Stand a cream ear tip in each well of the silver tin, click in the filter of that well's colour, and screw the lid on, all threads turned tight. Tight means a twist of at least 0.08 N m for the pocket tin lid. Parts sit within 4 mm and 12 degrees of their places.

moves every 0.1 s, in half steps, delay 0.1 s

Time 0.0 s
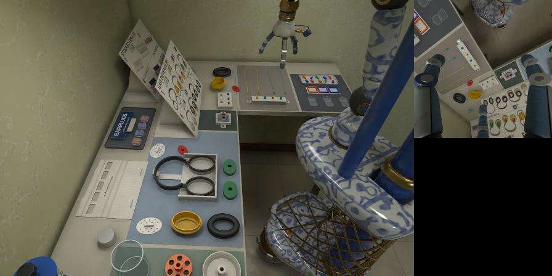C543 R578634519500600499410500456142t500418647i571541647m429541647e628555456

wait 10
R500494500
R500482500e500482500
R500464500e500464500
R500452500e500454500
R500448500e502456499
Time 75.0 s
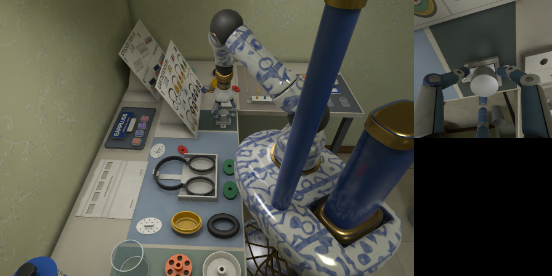C543 R522699505501600500572499569058t500463647i532519647m468519647e517575451

R500498500500390500500
R500498500500390500500e530488516
R500500500500392500500
R501500502499392498500
R501498502499390498500
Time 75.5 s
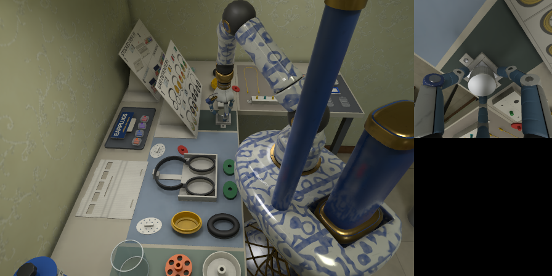C543 R521699505501600500470500596058t500463647i532519647m468519647e526571455

R501498502500390500500
R502500499500390500500
R502500499499392498500
R501500502499392498500
R501500502500392500500
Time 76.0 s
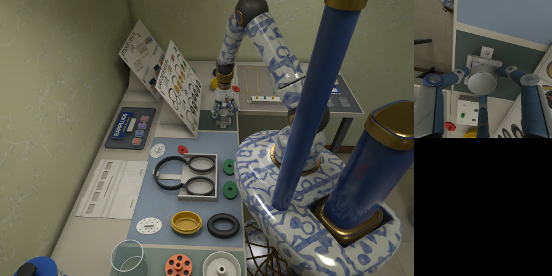C543 R522699505501600500403501526058t500463647i532519647m468519647e535568461

R501498502500390500500e530496516
R500498500499390498500
R500500500499390498500
R503502500499392498500
R503500500500392500500
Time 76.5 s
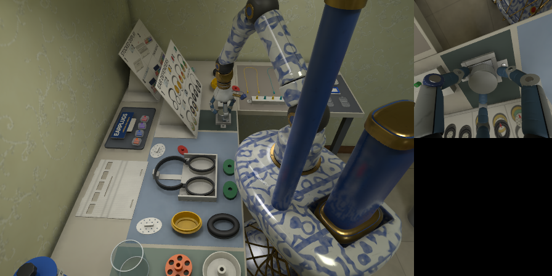C543 R521699505501600500427501432058t500463647i532519647m468519647e544568465

R500500500500392500500
R501500502499392498500
R501500502499390498500e530506513
R502500499499398498500
R502500499500436500500
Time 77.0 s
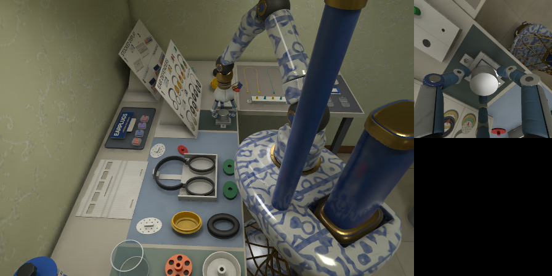C543 R522699505501600500519500402058t500463647i532519647m468519647e553569470

hold
hold
R500498500500500500500t500503500i497498500m502498500
R500498500t500505500i495497500m504497500
Rt500506500
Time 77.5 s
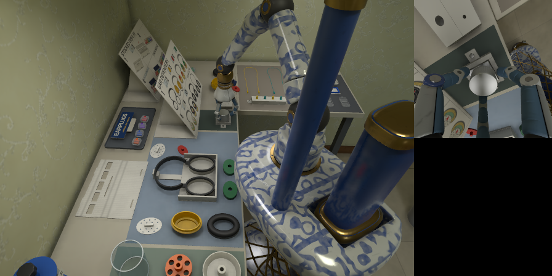C543 R522699505501600500546500411057t500464647i532519647m468518647e555570471

Rt500505500i495497500m504498500
R500500500t500506500i495497500m501499500
Rt500502499i497498499m503499499
Rt500506498i493496497m508496498
Rt500509496i488493495m513493495
Rt500510496i487492495m513492495
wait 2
R500502500
R500504500500508500500
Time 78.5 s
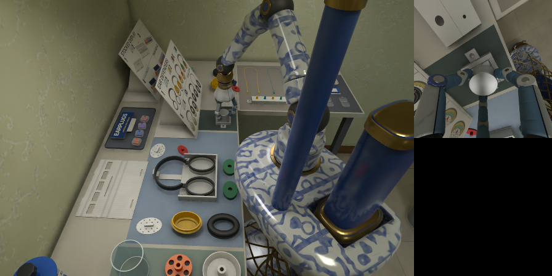C543 R522699505501600500546500411046t500470646i527515646m472516646e555570471

R500502500500544500500
R499502498501586502500
R499502498501606502500
R499502498500610503500
R499502498500610503500
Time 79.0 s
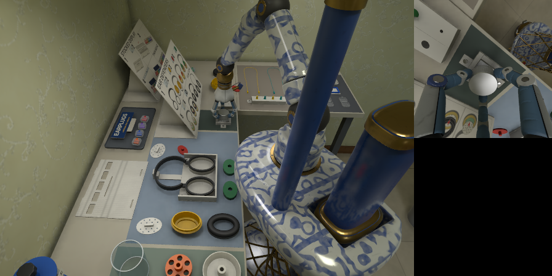C543 R522699505501600500496500400045t500470646i527515646m473516646e551569469

R497500500500612500500t500510497i487495495m511492496e459496480
R497500500500612500500
R497502500501612502500
R497500500501610502500
R496500498500610500500
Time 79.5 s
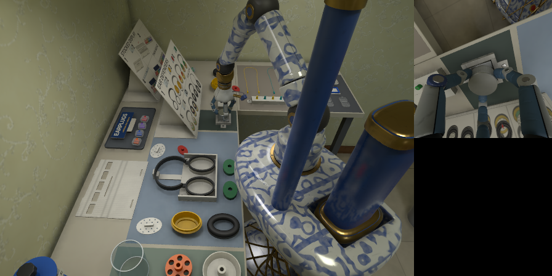C543 R522699505501600500413501450045t500469646i526515646m472515646e542568464

R496500498500610500500
R497500500501612502500e460504479
R497500500501612502500i489495497
R496500498501610502500
R496500498501610502500
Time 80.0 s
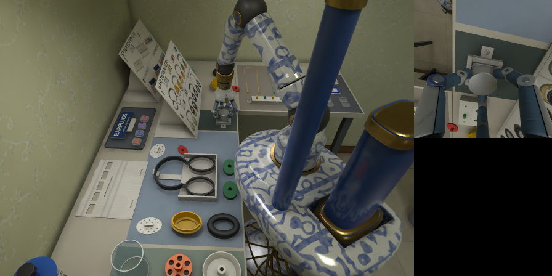C543 R522699505501600500412501547045t500469646i526515646m472515646e532569460

R496500498500610503500
R496502498498610501500
R497502500500610500500i491493497m514494496e462516478
R497500497500610500500
R497500497500610500500
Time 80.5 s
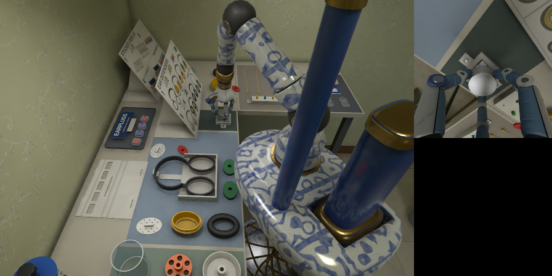C543 R522699505501600500492500600046t500470646i525516646m471515646e524572455

R497502497500610500500
R496502498500610500500e465520478
R496502498501610502500i489492495
R497502497501610502500
R497502497498610501500e469524480
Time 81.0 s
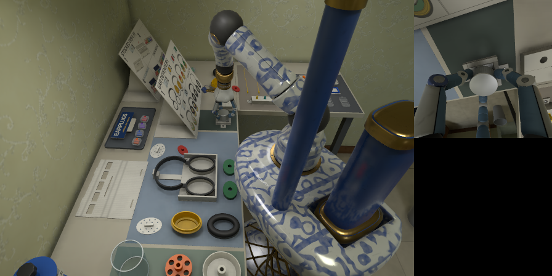C543 R522699505501600500580499560046t500471646i526516646m472517646e515576450

R497502497498610501500m513490495
R496500495500610500500
R496500495500612500500
R496502495498610501500
R496502495498610501500e476528484
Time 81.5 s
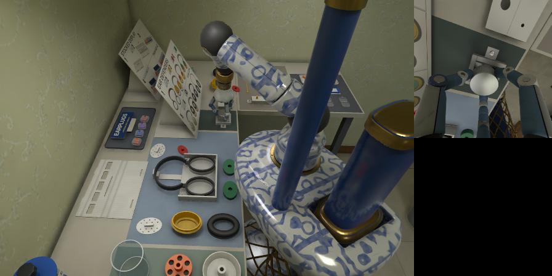C543 R522699505501600501596499473046t500471646i528516646m473517646e508582445

R496500495498610501500i485494496m510490496
R497500497500604500500i483496495m509491496
R497502497498566501500
R497502497498526501500i480501495
Ri478504495m507491496
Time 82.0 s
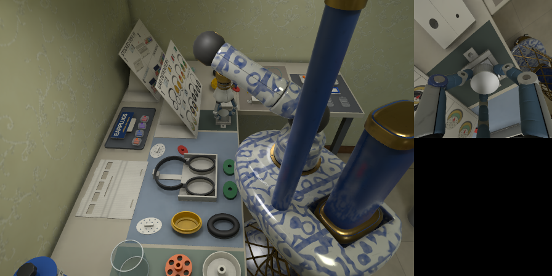C543 R522699506501600501532500405045t500471646i533510646m476516646e504587442

hold
Rt500506498i483500496m506493497
R498502494t500502499i494501499m502497499
Rt500499500i501500500m499500500
Rt500499500i501501500m499501500
Rt500499500i500502500m498501500
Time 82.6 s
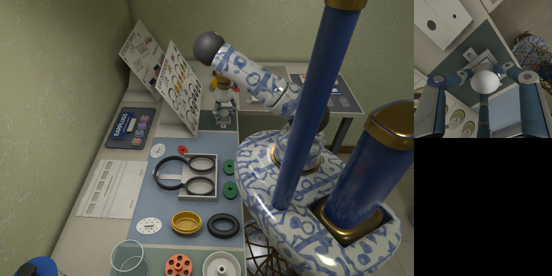C543 R522699505501600501530500405048t500470646i536509646m476516645e504587442

Rt500498500i500502500m497502500
Rt500494500i502505500m494503500
Rt500491500i503507500m492503501
Ri500509500
Rt500497500i497505500m496501501
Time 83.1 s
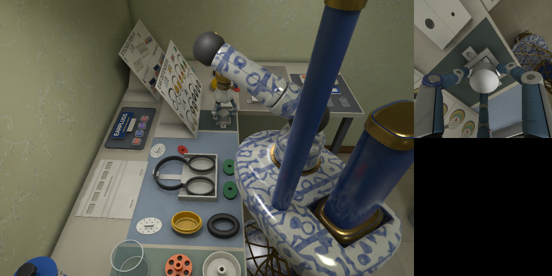C543 R521699505500600500530500405062t500461646i539516646m469520646e504587442

R500496500t500497500i499504500m496501500
R500482500t500495500i502503500m494503500
R500462500i503503500
R500432500e504468478
R502412499499500498500
